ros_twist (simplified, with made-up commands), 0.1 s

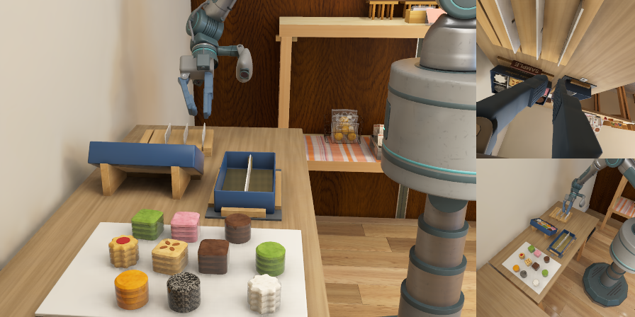R 570 234 103, -28 63 -73, -91 -41 1, 15. Base. Camera 39 1263 416, 37 -86 -35, -92 -39 0

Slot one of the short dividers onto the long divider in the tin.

twist: {linear: {x: 0.000, y: -0.019, z: -0.038}, angular: {x: 0.00, y: 0.00, z: 0.00}}
gripper: {position: 0.015}
cmd_vel: {linear: {x: 0.000, y: 0.000}, angular: {z: 0.00}}
